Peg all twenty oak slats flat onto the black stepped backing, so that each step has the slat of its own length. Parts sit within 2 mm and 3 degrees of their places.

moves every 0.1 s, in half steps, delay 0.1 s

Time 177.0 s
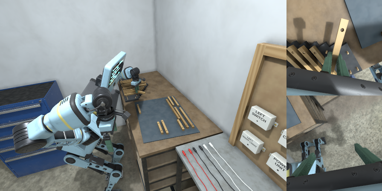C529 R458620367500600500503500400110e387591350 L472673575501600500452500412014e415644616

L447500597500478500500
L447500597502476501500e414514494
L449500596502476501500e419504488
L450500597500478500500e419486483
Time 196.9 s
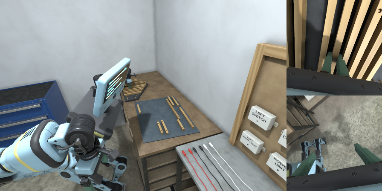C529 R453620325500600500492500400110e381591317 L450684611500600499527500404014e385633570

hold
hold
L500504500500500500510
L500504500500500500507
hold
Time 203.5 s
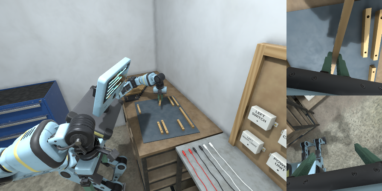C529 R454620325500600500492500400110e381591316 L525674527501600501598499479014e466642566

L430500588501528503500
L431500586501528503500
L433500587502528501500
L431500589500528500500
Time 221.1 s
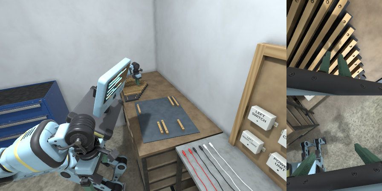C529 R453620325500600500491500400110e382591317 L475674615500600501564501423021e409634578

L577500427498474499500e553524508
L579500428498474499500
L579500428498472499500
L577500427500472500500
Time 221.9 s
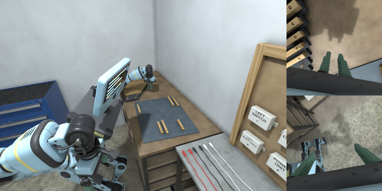C529 R453620325500600500492500400110e382591317 L509673584500600501589501455021e438646578

L577500427500474500500e583512472
L579500428500472500500e579502467
L579498428501472498500e577496463
L577500427500474500500e576494457
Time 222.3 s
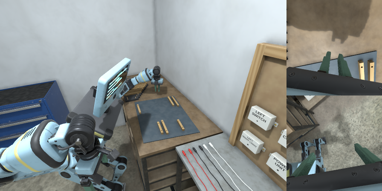C529 R454620325500600500492500400110e382591317 L526673568500600500597500474021e456650572

L577500427498474499500e572484455
L577500427498472499500e567476452
L577500427501472498500e566470446
L579500428501474498500e568474437
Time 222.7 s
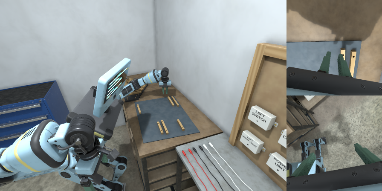C529 R454620325500600500492500400110e382591317 L543674553500600500600500495021e472647562

L572506435500476500500
L560518444498480499500
L542530461499486497500
L522538479501492498500
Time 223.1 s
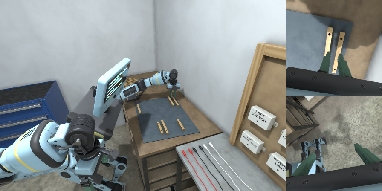C529 R454620325500600500491500400110e382591317 L560676538500600500599500514021e487644547

L511532491500496500500
L504516498
hold
hold
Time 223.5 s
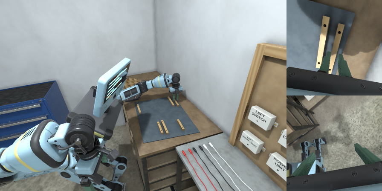C529 R454620325500600500491500400110e382591317 L562681536500600500599500517021e488646546

L499510502
L499520504
L499530504501500498500
L501530503
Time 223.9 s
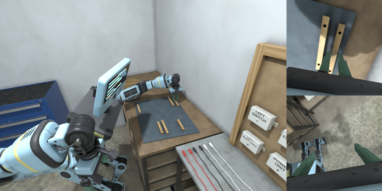C529 R453620325500600500491500400110e382591317 L562683536500600500599500517021e488647546

L500520500
hold
hold
L500500500500500500479
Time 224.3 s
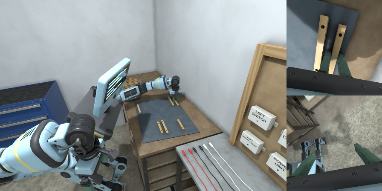C529 R453620325500600500492500400110e382591317 L562687536501600501599499517021e487649547

hold
hold
hold
L500496500
L500472500
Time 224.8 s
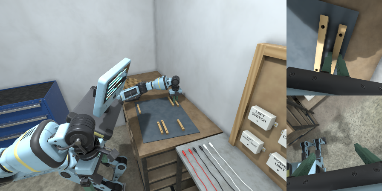C529 R453620325500600500492500400110e382591317 L562687536501600501599499517014e487649547

L497444501500502500500
L481434506500508500500
L460442516500516500500e473474532
L435466528500526500500e450486558
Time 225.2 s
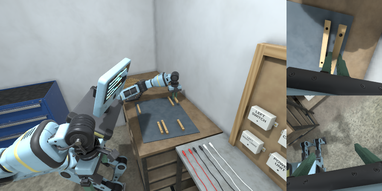C529 R454620325500600500492500400110e382591317 L557675538501600501599499511014e485644550

L417488535499534502500e431494572
L409502537501538503500e421500572
L407502536499538502500
L406500537499540502500
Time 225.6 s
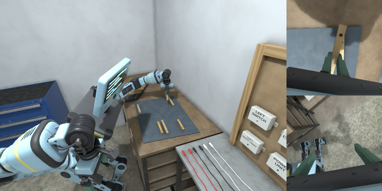C529 R454620325500600500491500400110e382591317 L539673545501600501599499484014e468644565

L406500537499540502500
L407502536501538503500
L409502537501538503500
L408502538500538500500
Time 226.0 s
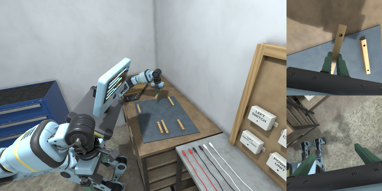C529 R453620325500600500491500400110e382591317 L521673552501600501591500460014e455645572

L406500537500538500500
L406500537499538502500
L409500537501538503500
L409500537501540503500
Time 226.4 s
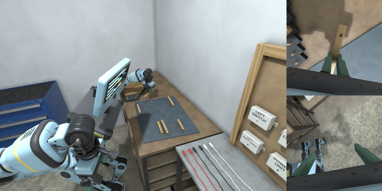C529 R453620325500600500491500400110e382591317 L501673560501600500576499435014e434645579

L409502537499538502500
L409502537499538502500
L407502536500538500500e391474485
L410500535500538500500e386454475
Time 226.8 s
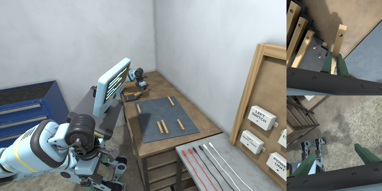C529 R454620325500600500492500400110e382591317 L479674569501600500551500414014e405643578

L411500534500536500500e393446465
L424504530500532500500e411456463
L441510525502526501500
L463518515501516503500
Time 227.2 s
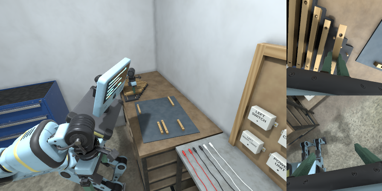C529 R453620325500600500491500400110e382591317 L463674574501600500531500405014e389635572

L483518507500508500500
L493512503
hold
hold
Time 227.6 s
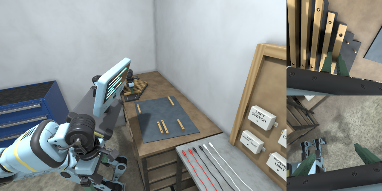C529 R453620325500600500492500400110e382591317 L459677576501600500526500403014e383634569

hold
L501508498
L501514498
L500516500
L500516500
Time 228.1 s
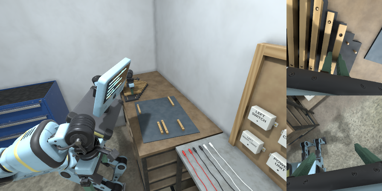C529 R453620325500600500492500400110e382591317 L460679576501600500526500403014e383634569

L500522500
L500524500
L500516500
L500506500
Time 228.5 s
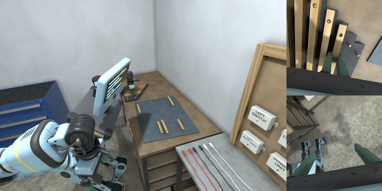C529 R453620325500600500492500400110e382591317 L460683576501600500526500403014e383635569

hold
hold
L500502500500500500510
L500502500500500500507
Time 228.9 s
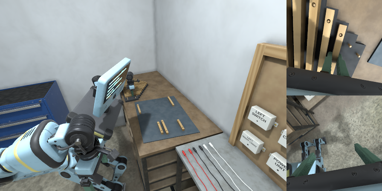C529 R453620325500600500491500400110e382591317 L460684576501600500526500403016e383635569

hold
hold
L500486500
L500458500
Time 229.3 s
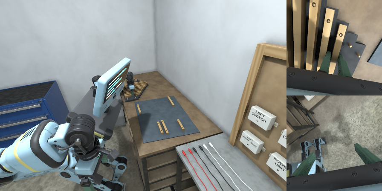C529 R453620325500600500492500400110e382591317 L459684576501600500526500403021e383635569

L507446490500504500500e513500506
L519456472500512500500e524498511
L536474452500520500500e540480513
L554490433500530500500e557482520
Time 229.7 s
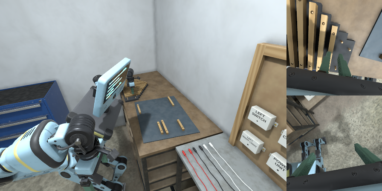C529 R453620325500600500491500400110e382591317 L464674570501600500518500402021e388632571

L565500421500534500500
L570500420500536500500
L569500421500536500500
L567500420500536500500
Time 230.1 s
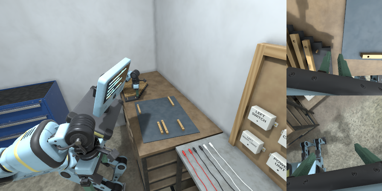C529 R453620325500600500491500400110e382591317 L477673555501600501495501400021e401633576

L564500418500536500500
L562500414500536500500
L555502409500536500500
L548502406500536500500e627550481
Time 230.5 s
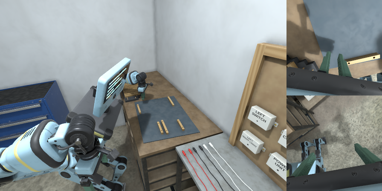C529 R453620325500600500491500400110e382591317 L491673537500600501468501405021e427642579

L540500404500536500500
L535498400500536500500e613524459
L529500398500536500500e602508454
L527500397498536499500e591486449
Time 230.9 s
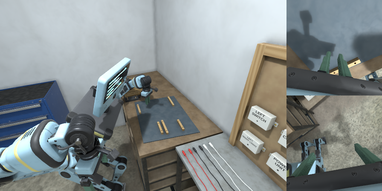C529 R454620325500600500492500400110e382591317 L499674515500600501443501418021e455651572

L527500397498536499500e584474446
L532500398500536500500e581462439
L535500400499534502500e574456435
L540500404499536502500e565452433
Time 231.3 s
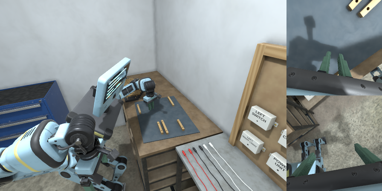C529 R454620325500600500491500400110e382591317 L507674490500600501422500438021e478643557

Re501502498 L543500406498536499500e560456427
L546498405498536499500e557464425
L549500405498536499500e555480417
L550500406498536499500e552492410
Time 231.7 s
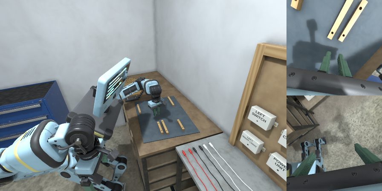C529 R453620325500600500492500400110e382591316 L516673473500600501409500458021e488636545

L546506413498532499500e544498416
L538518427498528499500
L527530451500520500500
L515538474499510502500
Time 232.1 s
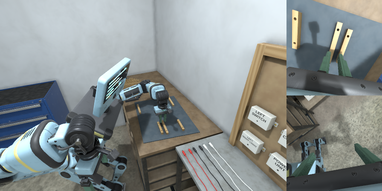C529 R453620325500600500492500400110e382591316 L525676455500600501402500480021e497636527

L508532488498504499500
L502516497
L500504500
hold
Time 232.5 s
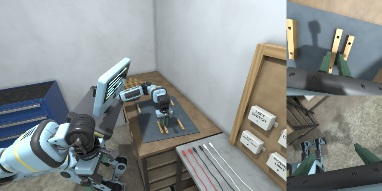C529 R453620325500600500492500400110e382591316 L526681453500600501401501483021e499639524

hold
L502504497499500502500
L503508495
L504514498
L503520499500498500500
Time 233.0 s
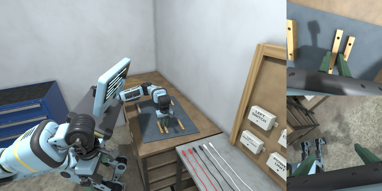C529 R453620325500600500491500400110e382591316 L527682452500600500401500483021e499640523

L500524500
L500524500
L500514500
hold
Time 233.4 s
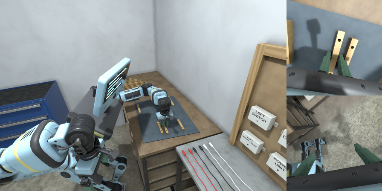C529 R453620325500600500492500400110e382591316 L527687452500600500402500483021e499642524

hold
L500500500500500500479
hold
hold
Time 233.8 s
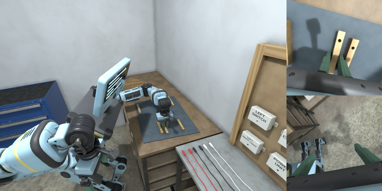C529 R453620325500600500492500400110e382591316 L527687452500600500402500483015e499642524

hold
L500486500
L500458500
L493438510500496500500
